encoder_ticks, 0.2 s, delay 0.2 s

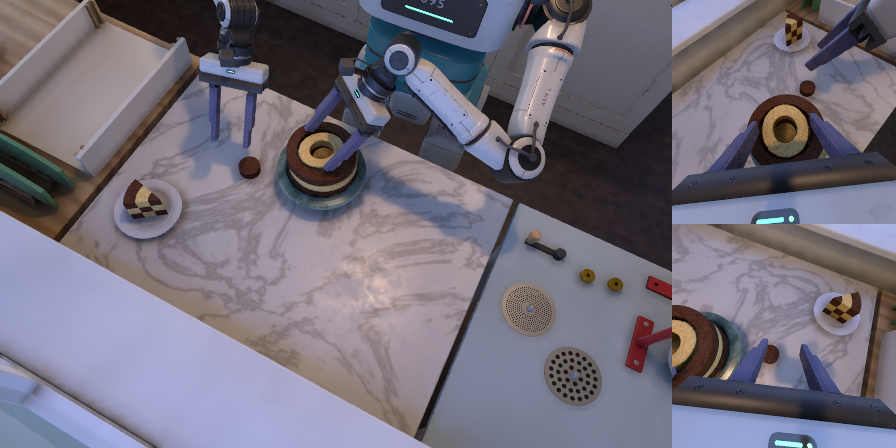R joints 84 80 -81 130 -110 69 44, 467 -304 982, 52 9 -85, 16 -99 0, 60. L joints 68 7 -68 116 -133 94 49, 417 -115 1001, 43 -42 -80, -70 -72 0, 95. Torso joints 365. Base. Camera 980 111 1914, -40 -13 -91, -39 92 4
3005,2956,1126,3525,791,2833,2549,60,2820,2132,1279,3368,533,3113,2607,95,365,0,0,2048

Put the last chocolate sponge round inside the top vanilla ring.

3001,2953,1124,3525,785,2831,2553,60,2822,2135,1284,3373,539,3116,2607,105,365,0,0,2048
